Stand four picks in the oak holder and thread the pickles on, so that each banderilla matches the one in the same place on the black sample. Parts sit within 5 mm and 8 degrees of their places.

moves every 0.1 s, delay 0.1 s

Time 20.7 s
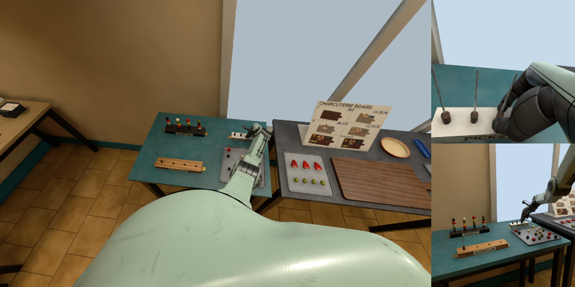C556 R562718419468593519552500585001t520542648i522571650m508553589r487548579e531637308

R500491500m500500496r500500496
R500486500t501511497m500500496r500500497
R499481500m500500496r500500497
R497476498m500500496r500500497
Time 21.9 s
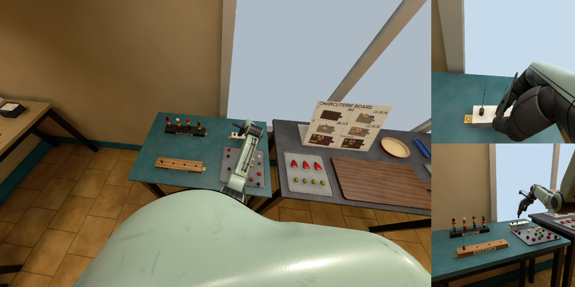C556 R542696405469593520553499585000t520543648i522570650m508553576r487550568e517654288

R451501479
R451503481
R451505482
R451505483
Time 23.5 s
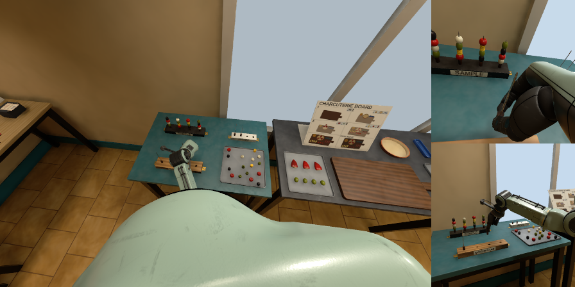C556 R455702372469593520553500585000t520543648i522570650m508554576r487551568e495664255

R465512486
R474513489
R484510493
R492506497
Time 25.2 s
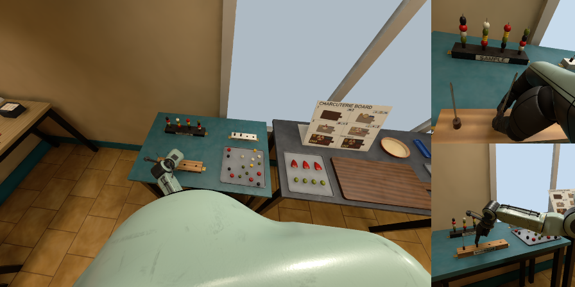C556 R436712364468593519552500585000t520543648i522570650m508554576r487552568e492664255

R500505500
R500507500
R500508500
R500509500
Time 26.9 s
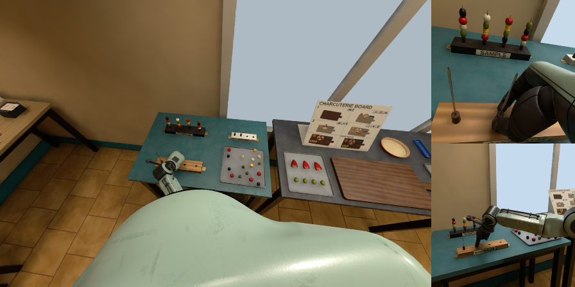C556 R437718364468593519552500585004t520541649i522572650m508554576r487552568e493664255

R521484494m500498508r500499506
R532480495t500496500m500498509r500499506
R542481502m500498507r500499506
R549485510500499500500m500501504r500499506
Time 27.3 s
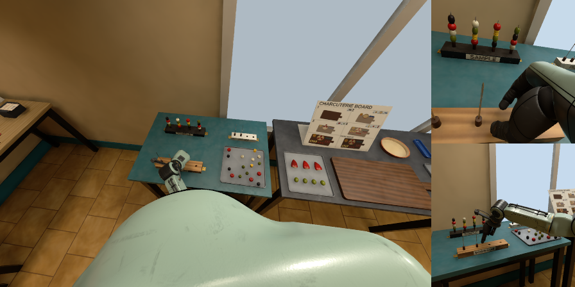C556 R448710362468593519552500585013t519534648i521579650m508552584r487550574e497665250

R551489516m500500503r500499504
R551491519500499499500m500500503r500499502
R550492521500499499500
R550494522500499500500r500500501
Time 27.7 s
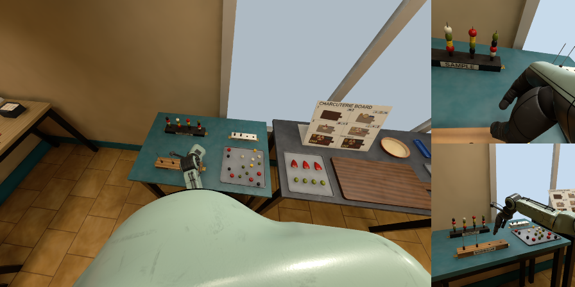C556 R470705369467593518550501587013t519533648i521579650m508552589r487548579e499665247

R550496522500498500500
R550496523501498499500
R550495523
R550496522500499499500
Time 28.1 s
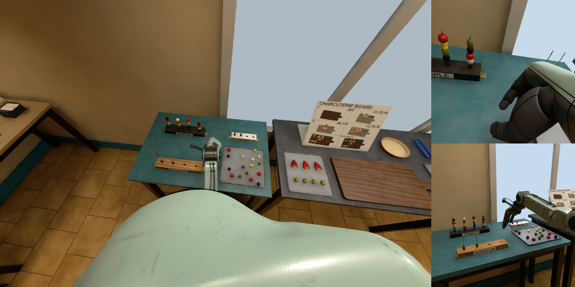C556 R493703379466592518547501588013t519533648i521579650m508552589r487549580e499664254

R549496522500499499500
R549494522500499499500
R550493521500499499500
R551494521500499499500
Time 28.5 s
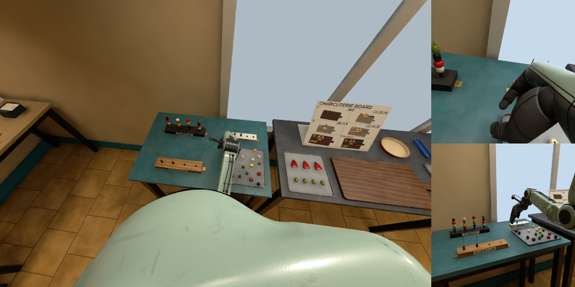C556 R515701389466593516545501589013t519533648i521579650m508552589r487549580e504662266

R550497522501499500500
R549499524501499500500
R547504526500499499500
R544508528500499499500
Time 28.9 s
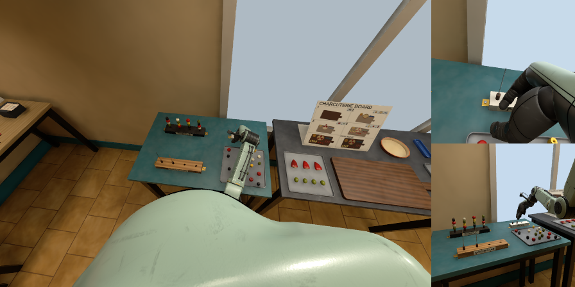C556 R537700399465592516543501590013t519533648i521579650m508552589r487549580e514658280

R537512527500499499500
R529514525
R522515523501500499500
R515517520
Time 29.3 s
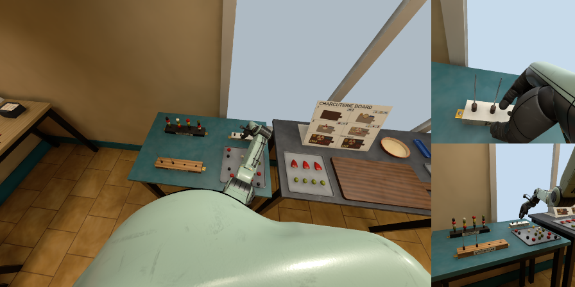C556 R553706411465593515541501591013t519533648i521579650m508552589r487549580e524648295

R507519518
R501517514
R496513508
R495507503
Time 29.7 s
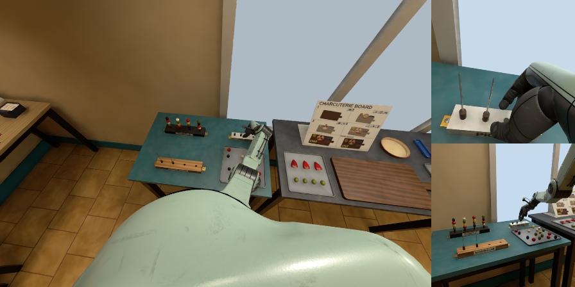C556 R556713418465593515541501591013t519533648i521579650m508552589r487549580e530639305

R497503501
hold
R499500500
hold
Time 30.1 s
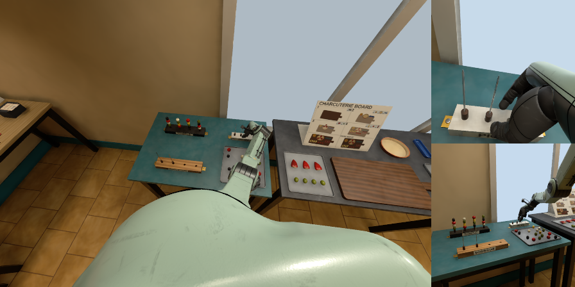C556 R555715418466593515541500591013t519533648i521579650m508552589r487549580e530638306

hold
R495503502
R490507504t500504499i500496499r500500499
R489507505t500502500i500499500r500499500
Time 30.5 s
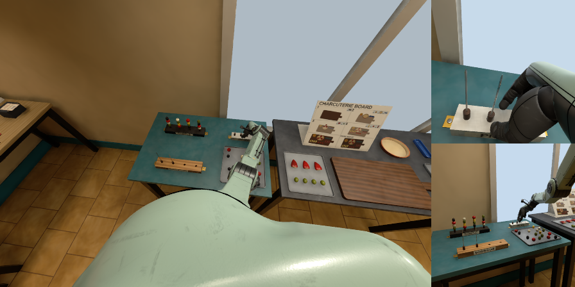C556 R554716419466593515541500591013t519533648i521579650m508552589r487549580e529638307

R492505504i500499500
R496503502t500505499i500496499m500500498r500500498
Rt500500501i500500501m499500500r500501500
R499500500t500501500i500499500
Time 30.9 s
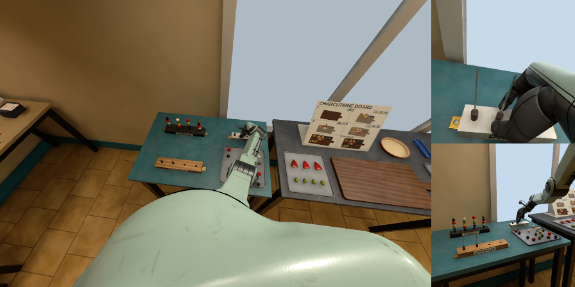C556 R551718420466593515541500591008t520537648i521576649m508552588r487548579e528637308

Rt500497501i500503501r500500501
Rt500499500i500499500m500500501
hold
Rt500503500i500498500
Rt500505500i500495500
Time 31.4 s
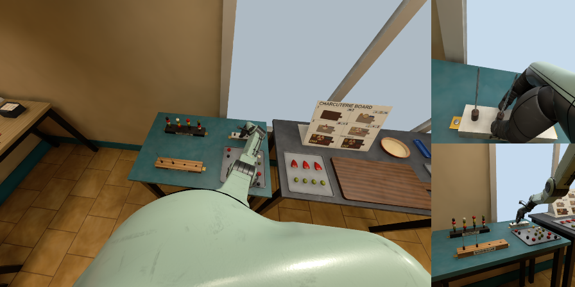C556 R551718420466593515541500591010t519536649i521576650m508552589r487549580e528637308

R500501500t500505500i500495500
Rt500505500i501495500
Rt500504500i501494500
Rt500504500i501495500
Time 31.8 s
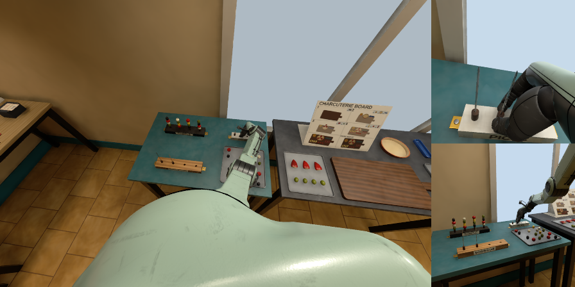C556 R551718420466593515541500591002t520541649i521571650m508552590r487549580e528637309

Rt500502499i500497499
Rt501508497i501493497m500500497r500500498
R500499499t501512496i502489496m500500496r500500496
R500495500t501513496i502488496
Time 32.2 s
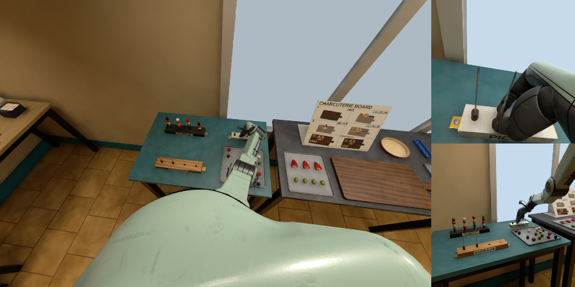C556 R551718420466593515541500591000t520542648i522569650m508552588r487549579e528637309

R500490500m500500496r500500496
R500484500m500500496r500500497
R499480499500499500500r500500497
R497476497m500500496r500501497
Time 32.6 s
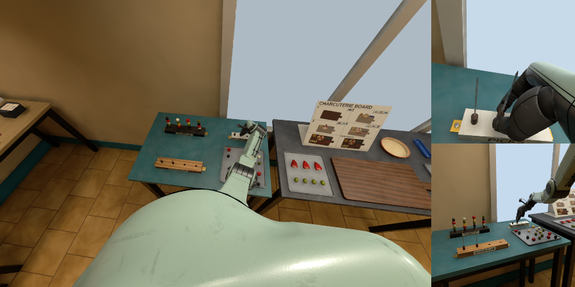C556 R551713420466593516541500591000t519543648i522569650m508553583r487549574e527639307

R493474493
R485476487500498500500m500500496r500501497
R478479482500496500500
R471482477499493501500t502512496m500500497r500501497
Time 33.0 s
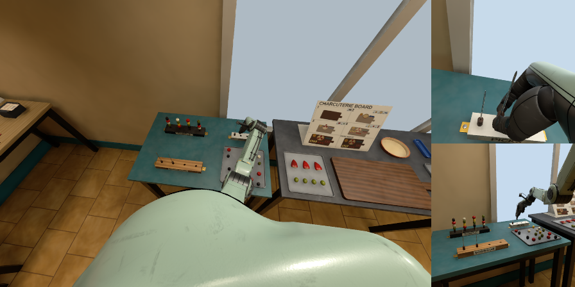C556 R546702416466593515539499592000t519543648i522569650m508553579r487550570e524645300

R464486473499491501500
R459492472500490501500m500501498r500501498
R457497473500489501500
R455501475499489501500
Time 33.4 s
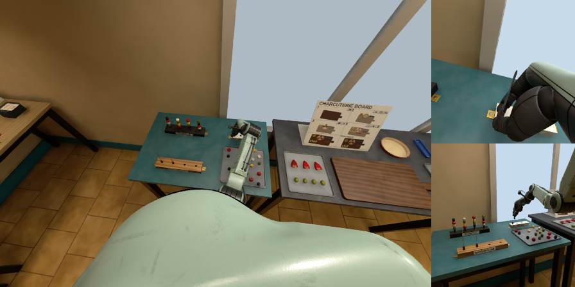C556 R530696404465593511527499596000t519543648i522569650m508553576r487551568e517653289

R454503477499489501500
R453504477499489501500
R454504477500489501500
R454504477500489501500
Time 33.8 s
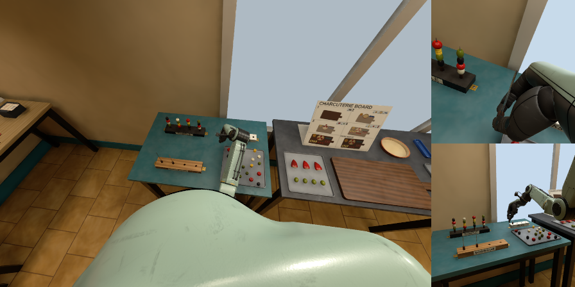C556 R510698393463593504512500599000t519543648i522569650m508554576r487551567e510658279

R454504478499489501500
R454505478499489501500
R454506478500490501500
R455506478500490501500
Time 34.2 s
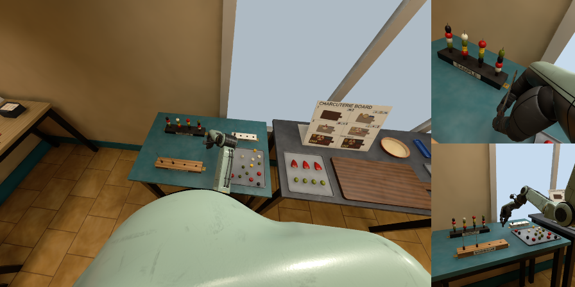C556 R489699383463593498496500600000t519543648i522569650m508554576r487551567e504661271

R455507477500489501500
R455508477500490501500
R457510478499492500500
R464512480499495500500
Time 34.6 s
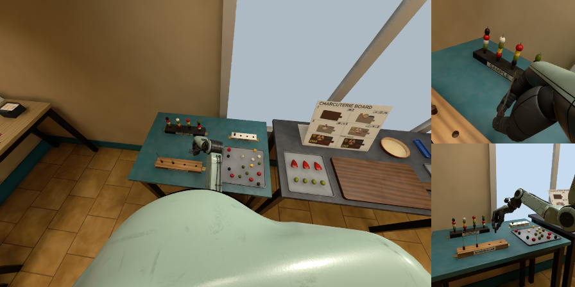C556 R469703372464593493481500598000t519543648i522569650m508554576r487551567e500663263

R471513484500497501500
R481512488
R489508493
R495505496
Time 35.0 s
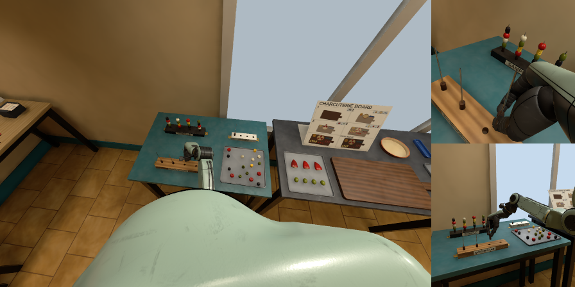C556 R458708366464593491477500597000t519543648i522569650m508554576r487551567e499664258

hold
hold
R500500499
R497503496501500501500
R495507493503500502500
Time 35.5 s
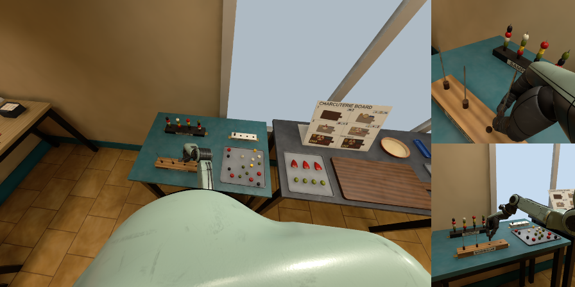C556 R457709365464593491477500597000t519543648i522569650m508554576r487551567e498664256

R495508493
R496507494501500501500
R498504497501500501500
hold
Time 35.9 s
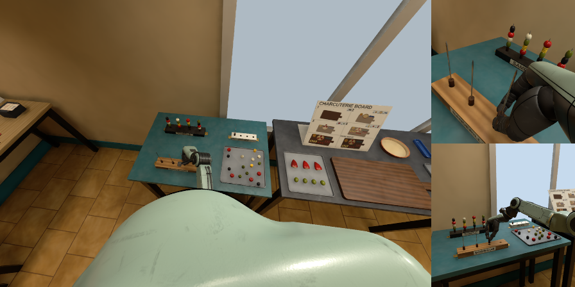C556 R455712363462592494477497597000t519543648i522569650m508554576r487551567e499664253

hold
hold
R500501500
R500503500t503512497r500501500
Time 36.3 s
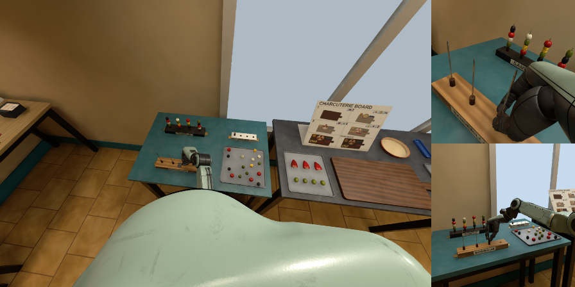C556 R455712362461592494477496597000t519543648i522569650m508554576r487551567e499664252

R500505500
R500506500
R500508500
R500509500
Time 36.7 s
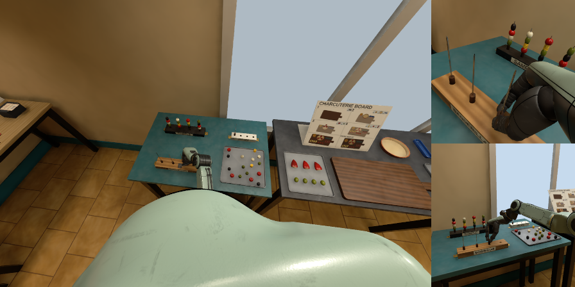C556 R455715362461592494477496597000t520543649i522569650m508554576r487552567e499664252

R500508500
R500505500
R500502500
hold
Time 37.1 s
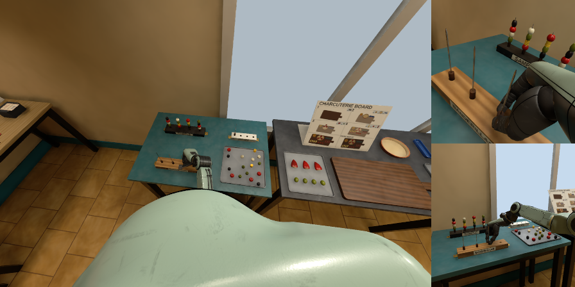C556 R455718362461592494477496597000t520543649i522569650m508554576r487552567e499664252

hold
Rt501506498i501494498
R500501500t499500500i500499500
Rt500499500i500501500
hold
Rt501499500i500501500
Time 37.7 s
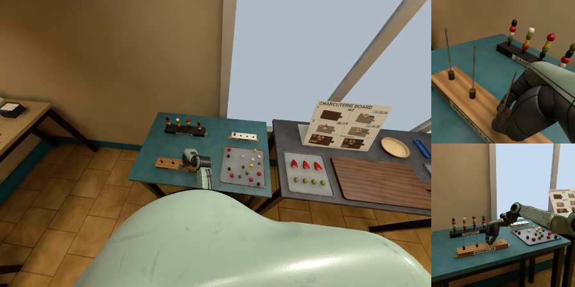C556 R455718362461592494477496597002t520541649i522571651m508554576r487552567e499664252

Ri500501500
R504496501t500495500i499505500m500500501r500500501
R510491503t500492500i499508500m500501504r500498505
R521485507t499493500m500499505r500499506
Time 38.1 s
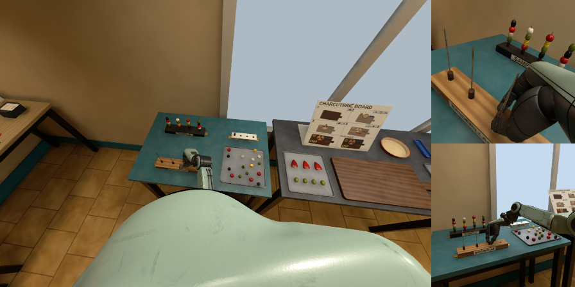C556 R456717363461592494477496597006t520538649i521574650m508554577r487552568e499664252

R532481511500501500500m500499509r500499506
R540481516500504499500m500499506r500499506
R545484520499506499500m500501505r500498505
R547488522499507500500m500500503r500498505
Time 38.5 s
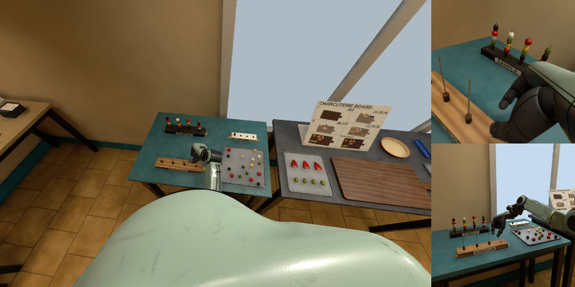C556 R471709368461592496481496598014t520533649i521580651m508553585r487550576e500664255

R547490524499508499500m500500503
R547493524499509499500
R548493525499509499500m500500502
R548494525499509499500
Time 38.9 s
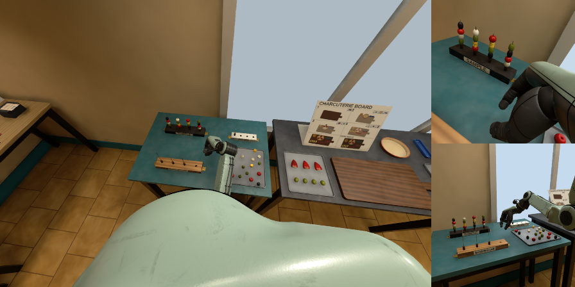C556 R492705379461592500494498600015t520533649i521580651m508553588r487548580e503663264

R547494525499509499500
R547494525500509499500
R547494525500509499500
R546495525499509499500
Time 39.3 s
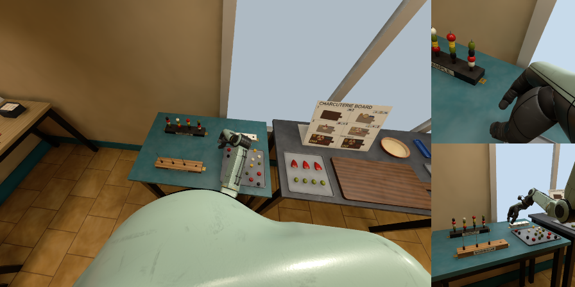C556 R514702390461592504507499600014t520533649i521580651m508553589r487548580e510660275

R546497527499509498500
R544501530500509498500
R540506532500508499500
R533510531500507499500
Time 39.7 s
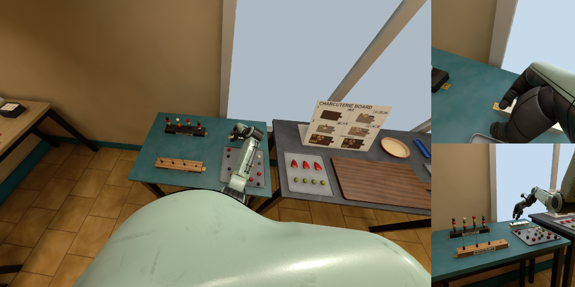C556 R534702403463592508520500598014t520533649i521580651m508553589r487548580e518653288

R526513529500506499500
R519516526500505499500
R510519522501504499500
R504519519
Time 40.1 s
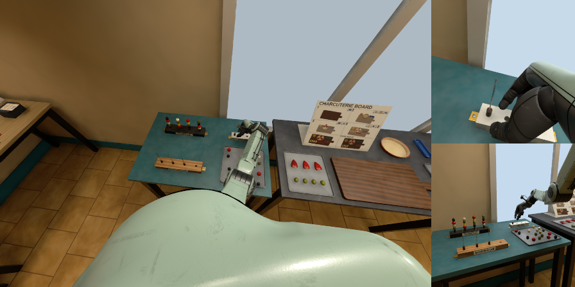C556 R545708416463592509527501596014t520533649i521580651m508553589r487548580e526643301

R499516512
R495511506
R495506502
hold
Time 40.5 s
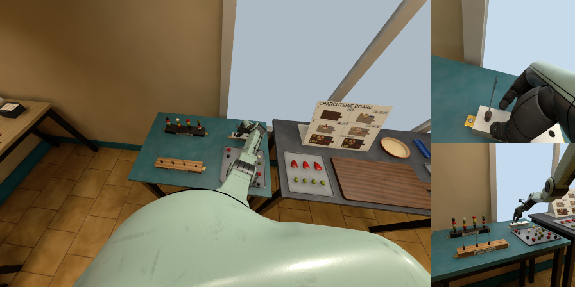C556 R544715420463592510528500596014t520533649i521580651m508553589r487548580e528637309

hold
hold
hold
hold
R493504502t500502500i500498500
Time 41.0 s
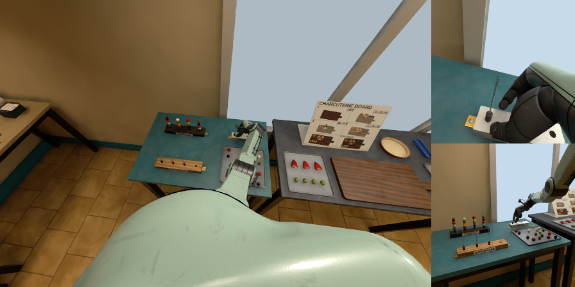C556 R544715420464593511529500596014t520533649i521580651m508553589r487548580e528637309

R488508503t500505499i500494499m500500499r500500499
R489508503500500499500t500502500i500497500m500500501r500501500
R493505502t500503499i500496499m500500501
R496502501t500500501i500501500m500500501r500500501
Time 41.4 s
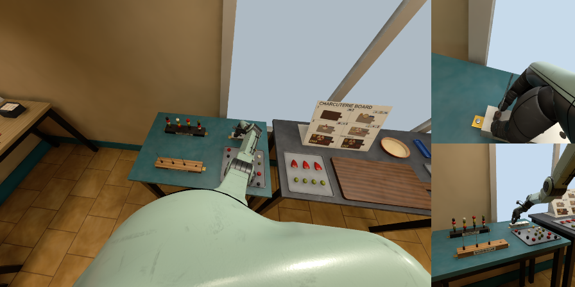C556 R540718421464593511529500596009t520536649i521576650m508553589r487549579e526637310

hold
hold
hold
R500501500t500504499i500499500
Rt500507499i500496500
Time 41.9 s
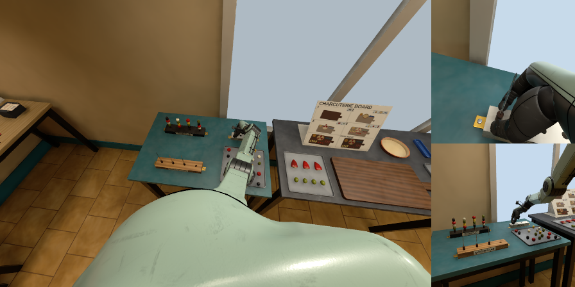C556 R540718422465593511529500596010t520536649i521576650m508553590r487548580e526637310

hold
R500500500t500505500i500495500
Rt500503500i501495500
Rt500499500i500499500
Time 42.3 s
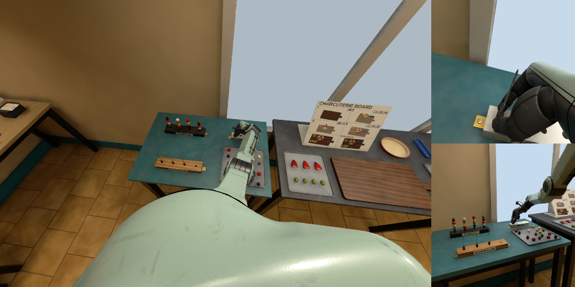C556 R540718422465593511529500596001t520542649i521572650m508553590r487548580e526636310

Rt500504498i501496498m500500499r500500499
R500500500t501509497i501492497m500499496r500500496
R500496500t501513496i502489496
R500490500m500500496r500500496
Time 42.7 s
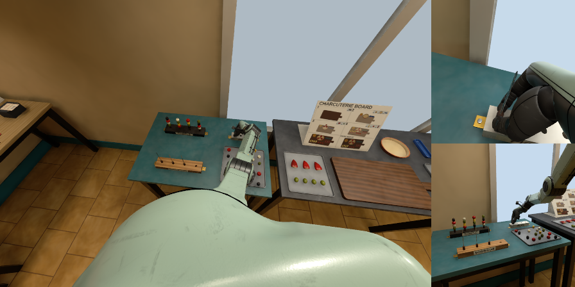C556 R540718422465593511529500596000t520543648i522571650m508553589r487548579e526636310

R500485500m500500496r500500497
R499482499m500500496r500500497
R497477498m500500496r500500497
R493474494t502511497m500500496r500501497
